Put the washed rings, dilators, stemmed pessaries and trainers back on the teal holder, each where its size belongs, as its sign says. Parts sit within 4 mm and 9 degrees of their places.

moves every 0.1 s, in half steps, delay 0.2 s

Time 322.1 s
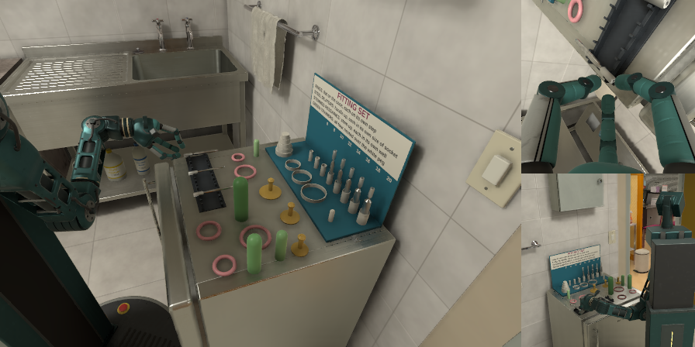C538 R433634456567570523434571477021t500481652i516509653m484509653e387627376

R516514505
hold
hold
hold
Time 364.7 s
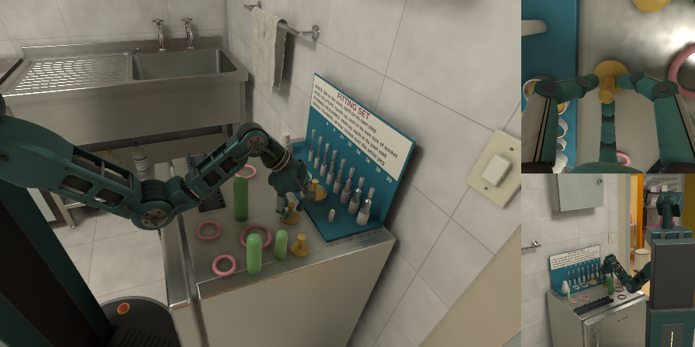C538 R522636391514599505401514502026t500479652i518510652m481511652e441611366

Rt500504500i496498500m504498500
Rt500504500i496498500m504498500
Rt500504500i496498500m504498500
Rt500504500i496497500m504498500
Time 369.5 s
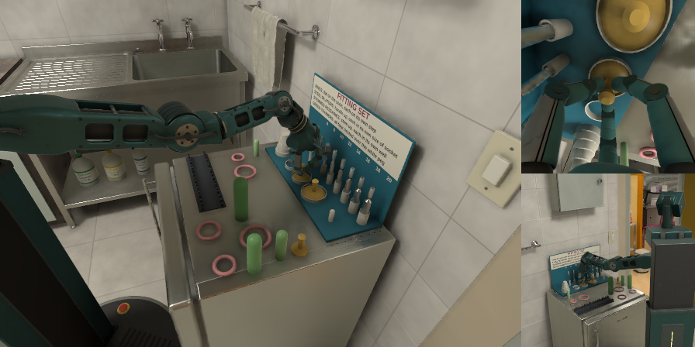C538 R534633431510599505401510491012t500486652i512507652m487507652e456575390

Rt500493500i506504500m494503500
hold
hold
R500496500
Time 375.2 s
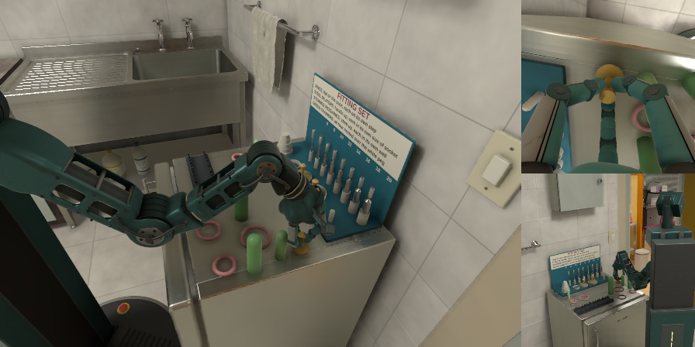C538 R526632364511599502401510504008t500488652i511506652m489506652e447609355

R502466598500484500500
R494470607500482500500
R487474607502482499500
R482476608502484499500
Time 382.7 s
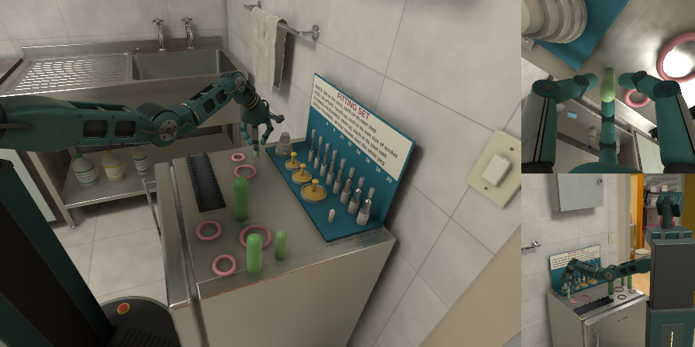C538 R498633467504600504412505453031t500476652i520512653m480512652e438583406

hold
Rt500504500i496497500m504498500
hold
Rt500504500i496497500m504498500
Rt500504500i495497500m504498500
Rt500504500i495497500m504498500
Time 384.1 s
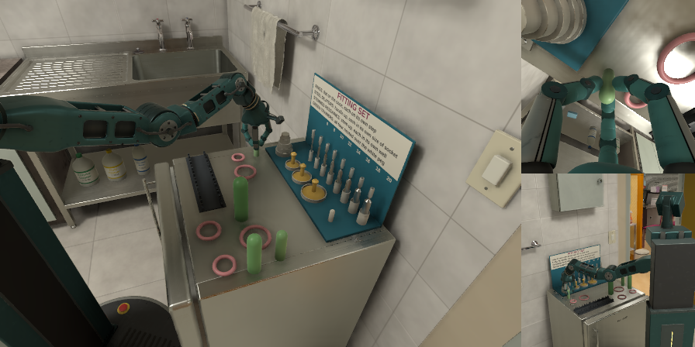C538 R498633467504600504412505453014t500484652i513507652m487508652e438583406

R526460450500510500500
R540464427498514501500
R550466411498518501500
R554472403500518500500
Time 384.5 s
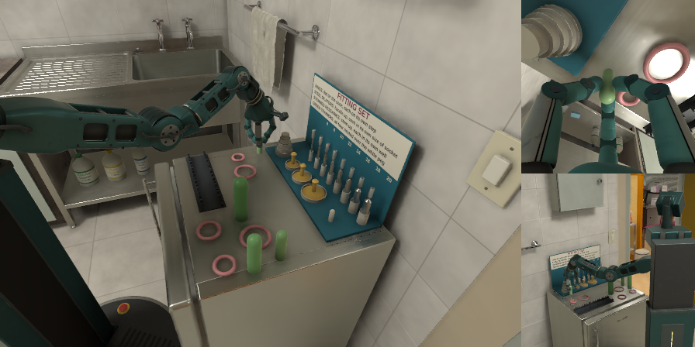C538 R503625458504600504409505459014t500484652i513507652m487508652e441585402

R555476401500520500500
R555478401499520503500
R557478400498520501500
R559478402498520501500
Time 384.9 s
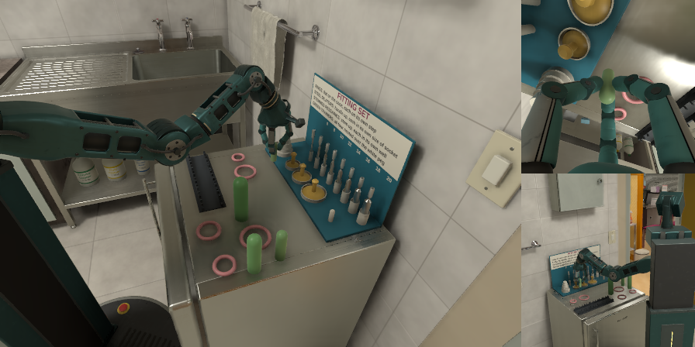C538 R514620437503600503404504472014t500484652i513507652m487508652e448588392

R559482402498522501500
R560484404500522500500
R562488403500522500500
R564488404500520500500
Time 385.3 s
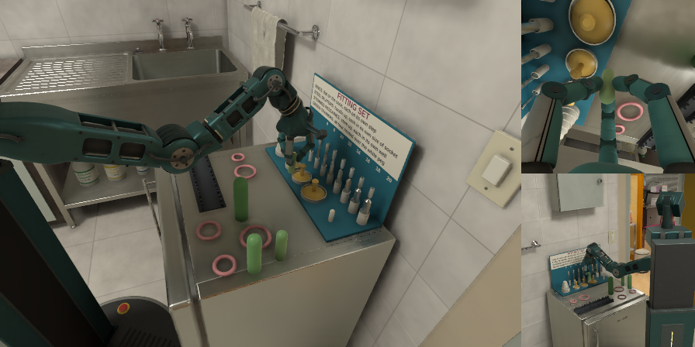C538 R527616416504600502401504487014t500484652i513507652m487508652e455586383

R564492404498520501500
R562498411497518499500
R561506420499518498500
R549512436499514498500
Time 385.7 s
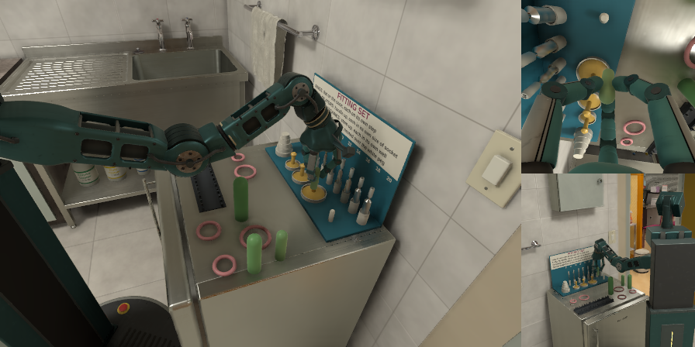C538 R541614396503600501400503502014t500484652i513507652m487508652e463579374

R532518456499510498500
R518518478
R508510491500502500500
R502502499
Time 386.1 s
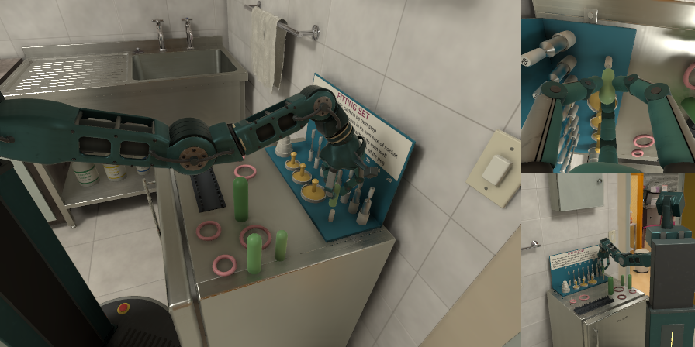C538 R548618386504600501401504510014t500484652i513507652m487508652e467574369

hold
hold
hold
R500512500497500499500
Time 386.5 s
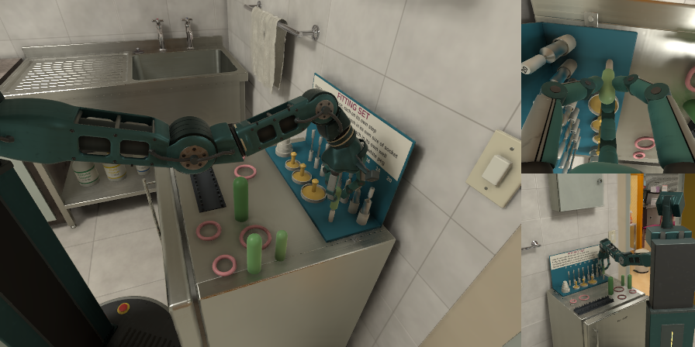C538 R549618386504600501401504510014t500484652i513507652m487508652e467574369

R500528500496500499500
R500542500
R500546500
R500544500
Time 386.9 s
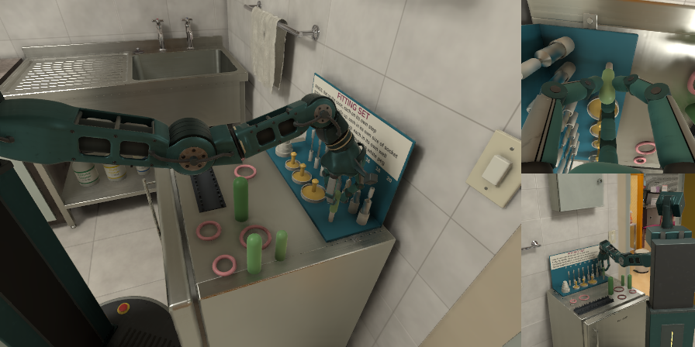C538 R549623386504600499401504510014t500484652i513507652m487508652e466575369

R500534500
R500518500
hold
Ri490493494m509494495
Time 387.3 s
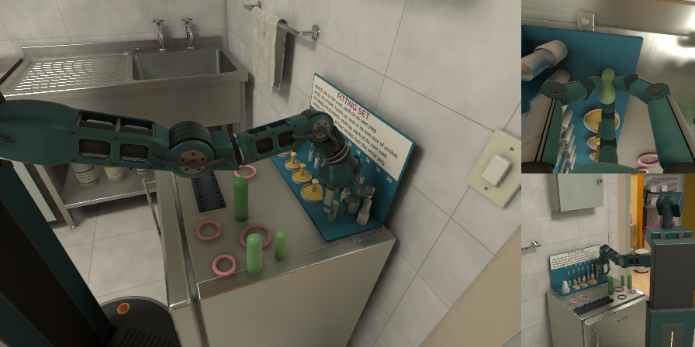C538 R549630386504600499401504510014t500484652i513507652m487508652e466576369

hold
Rt500506497i492495495m507495496
Rt500502499i497498499m502498499
Rt500499500i501500500m499500500
Rt500499500i501501500
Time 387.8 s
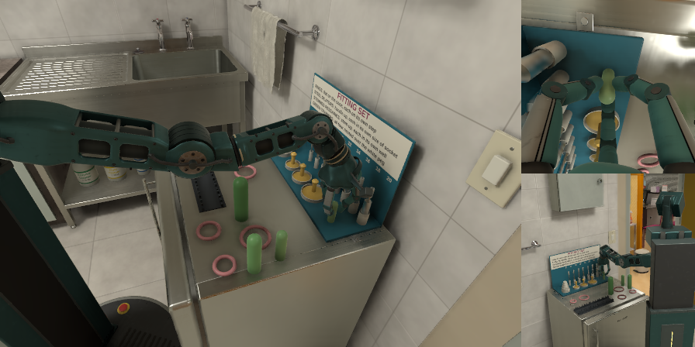C538 R549630386504600499401504510015t500484652i513507652m487508652e466576369

Rt500498500i502501500m499501500
Rt500498500i502501500m498501500
Rt500494500i506504500m495503500
Rt500492500i508505500m492504500
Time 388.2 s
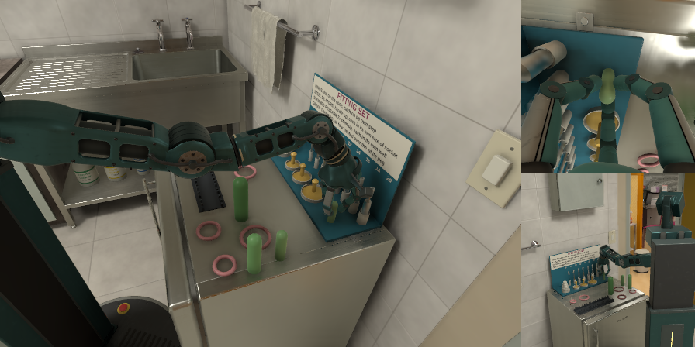C538 R549630386504600499401504510019t500482652i515508653m485509652e466576369

hold
hold
hold
hold
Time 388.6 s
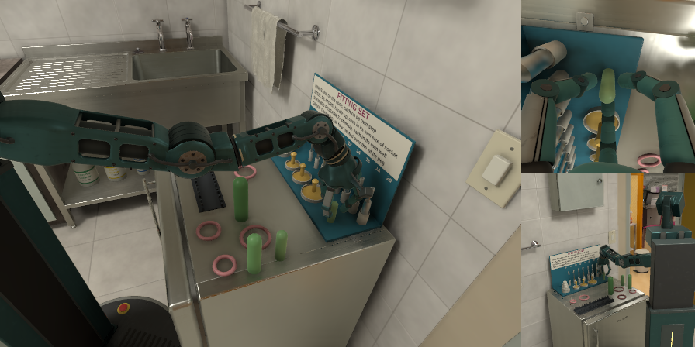C538 R549630386504600499401504510035t500474652i522513653m478513652e466576369

R500498500
R500484500
R497468499
R492454494
R481452485501502502500
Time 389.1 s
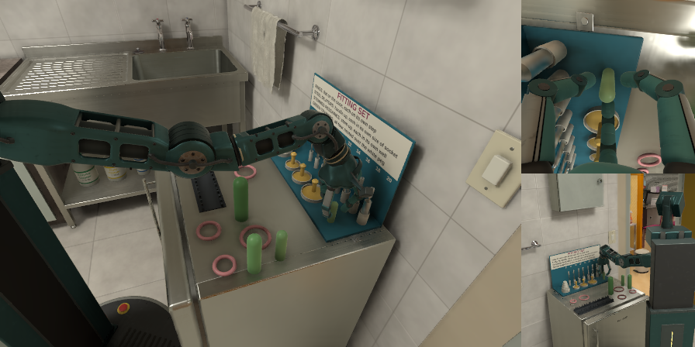C538 R549628386504600499401504510037t500473652i523513653m477513652e466576369

R460460466
R440472450501502504500
R426478439501504504500
R421478437501504504500
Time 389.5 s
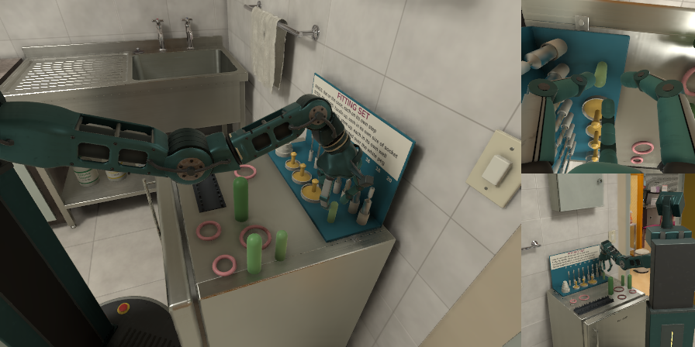C538 R543619381504600499401504511037t500473652i523513653m477513652e462586366

R416482434499504504500
R419486435499504504500
R425496442499504504500
R437504453499504504500
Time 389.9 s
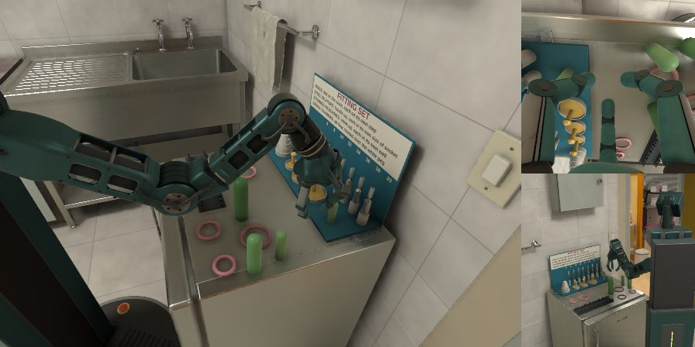C538 R524614366502600500401502514037t500473652i523513653m477513652e455599359

R454514466
R470520478
R486514488501500502500
hold
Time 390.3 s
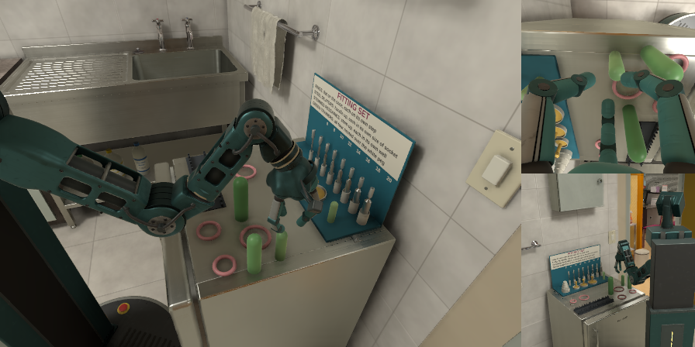C538 R514616359501600500401501516037t500473652i523513653m477513652e450606355

R500502500
hold
hold
hold
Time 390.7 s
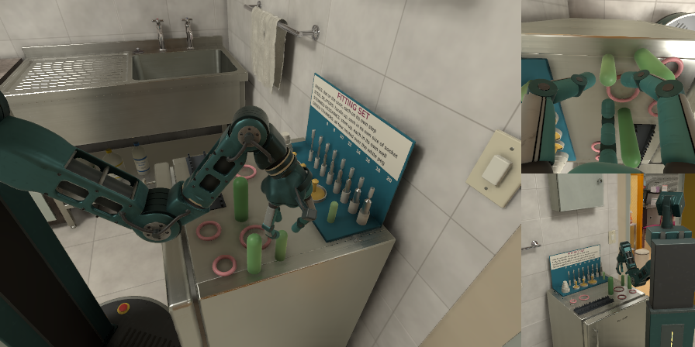C538 R513617358501600500401501516037t500473652i523513653m477513652e449607354

R500510500
R500524500
R500536500
R500542500
R500540500
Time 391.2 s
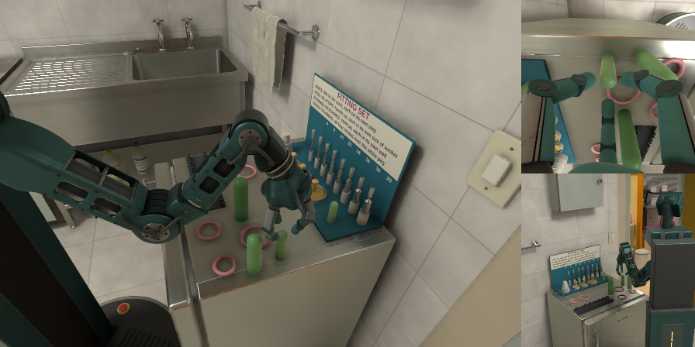C538 R513621358500600500401500516037t500473652i523513653m477513652e447609354

R500530500
R500516500
hold
hold
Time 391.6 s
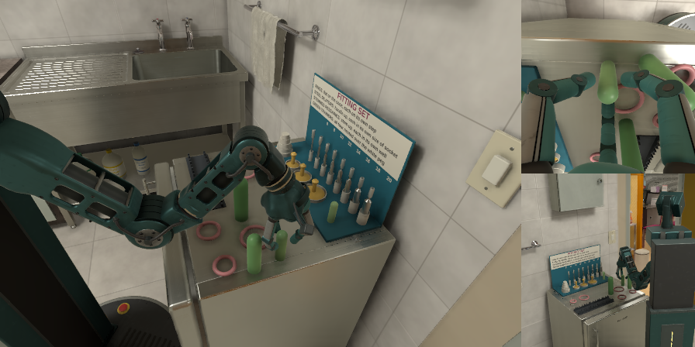C538 R513628358500600500401500516037t500473652i523513653m477513652e444611354

Rt500502500i497498500m502499500
Rt500504500i495497500m504498500
hold
Rt500504500i495497499m504498500
Rt500504501i495497500m504498500
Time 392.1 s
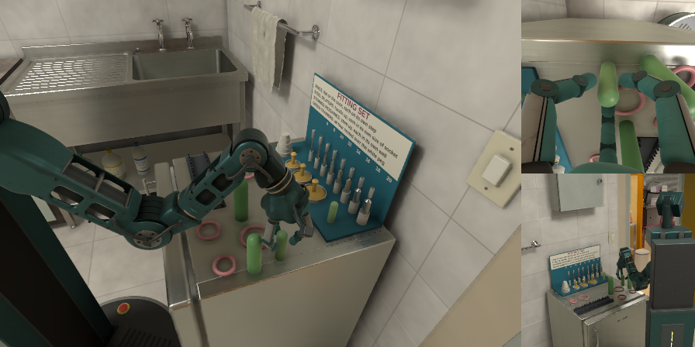C538 R513628358500600500401500516030t500477652i519511653m480512652e444611354

Rt500504500i495497500m504498500
Rt500504500m504498500
Rt500502499i497499499m502499499
Rt500505498i494496496m507496497
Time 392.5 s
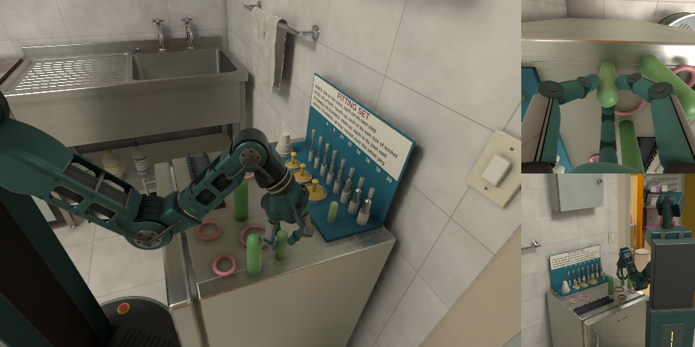C538 R513628358501600500401500516023t500480653i516509653m483510653e444611354

Rt500508496i489494494m511494494
R501498502t500509496i489493494m511493494
R501486504
R508472506
R524462517500498500500
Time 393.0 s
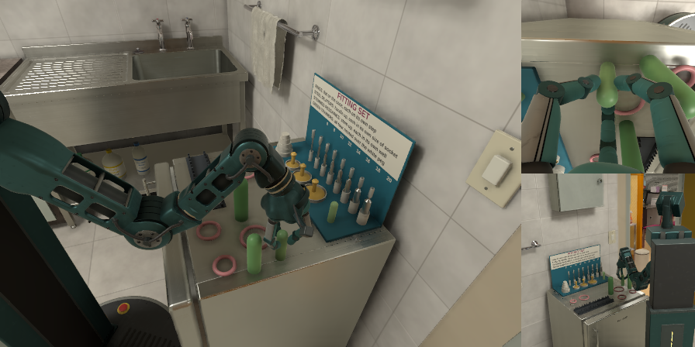C538 R513628358500600500401500516020t500481652i515509652m484509652e445611354

R542460533501496502500
R559458547501494502500
R569458552500492500500
R572458557499490498500
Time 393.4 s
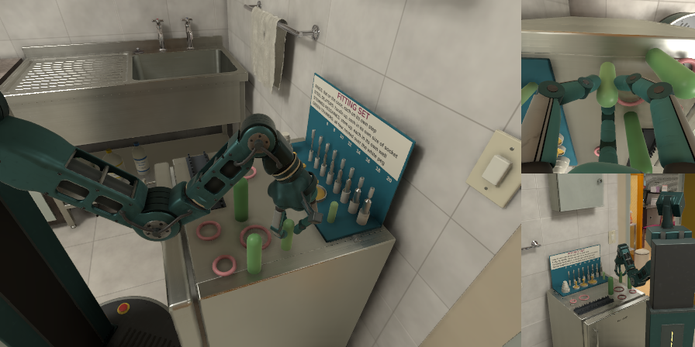C538 R520620363500600500401500514020t500481652i515509652m484509652e453602357

R572458557499490498500
R572456557499490498500
R572458555501490497500
R564466549501492497500
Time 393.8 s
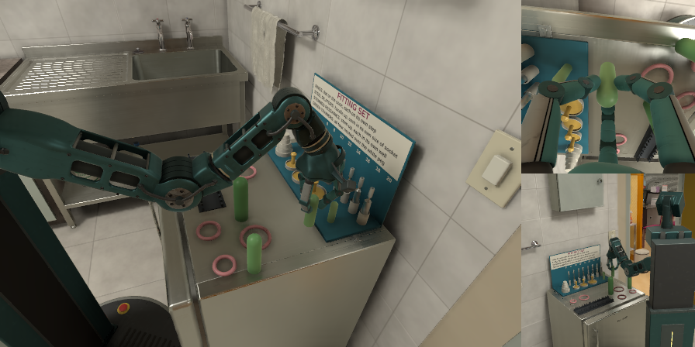C538 R535611375499600500400499507020t500481652i515509652m484509652e464584364

R552478538
R536490527499498498500
R522500516
R511504507502498499500
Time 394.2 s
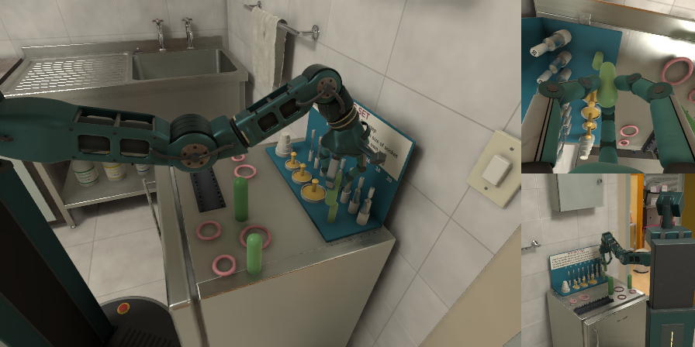C538 R547605385499600500400499502020t500481652i515509652m484509652e469566368

hold
hold
R500500500499500498500
hold
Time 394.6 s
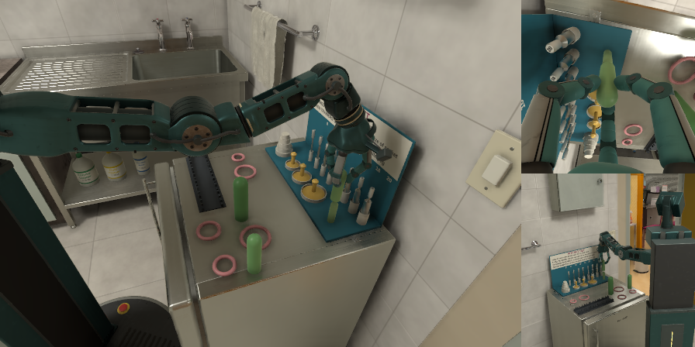C538 R549606386500600500400500501020t500481652i515509652m484509652e470563369

hold
R501510496503500501500
R501522491507500502500
R502540493
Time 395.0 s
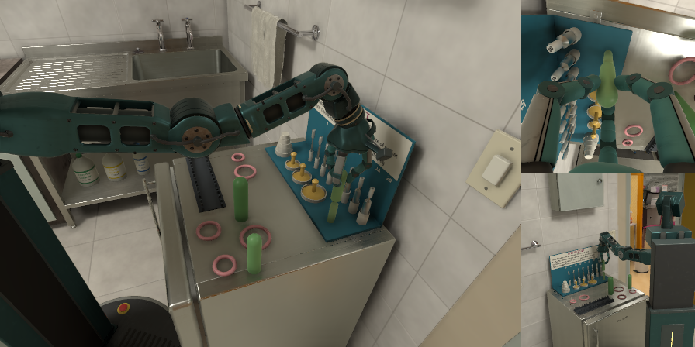C538 R549606386500600500400500501020t500481652i515509652m484509652e470564369

R501550497
R500558500
R498560501
R498552501
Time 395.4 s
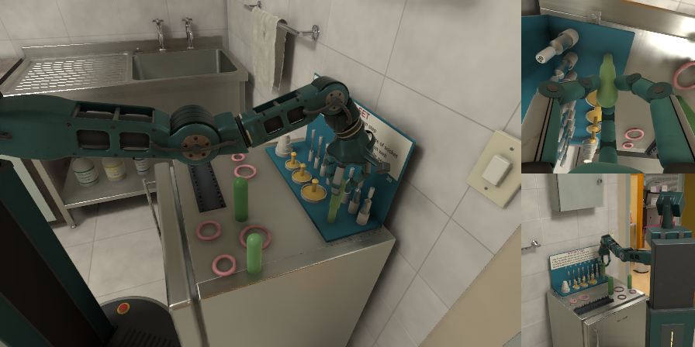C538 R549614385499600503400499501020t500481652i515509652m484509652e469569367

R500540500
R500520500
R500506500
hold
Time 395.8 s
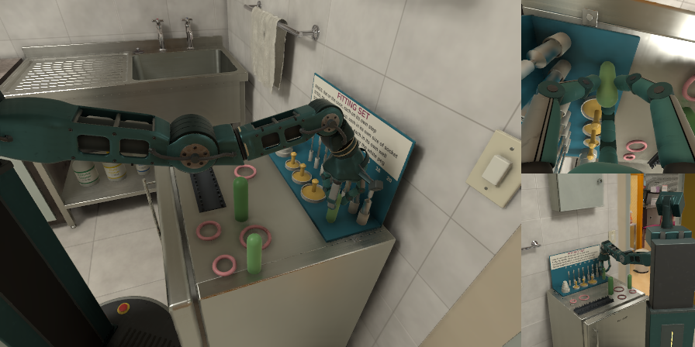C538 R549625385499600503400499501020t500481652i515509652m484509652e468572367

hold
Rt500506498i492495496m508495497
Rt500502499i497498499m503498499
Rt500499500i501500500m499500500
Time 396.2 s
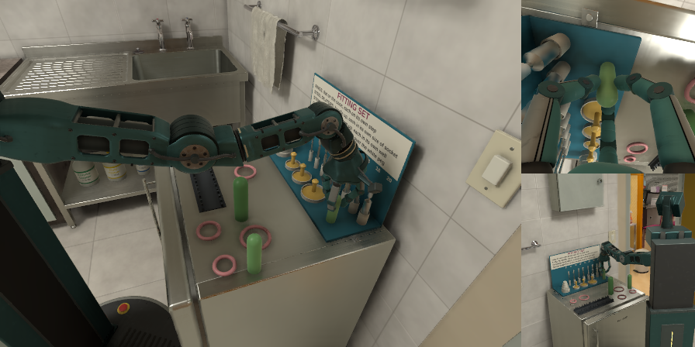C538 R549625385499600503400499501021t500481652i515509652m484510652e468572367

Rt500499500i501501500
Rt500498500i502501500m498501500
Rt500498500i502501500
Rt500494500i506504500m495503500
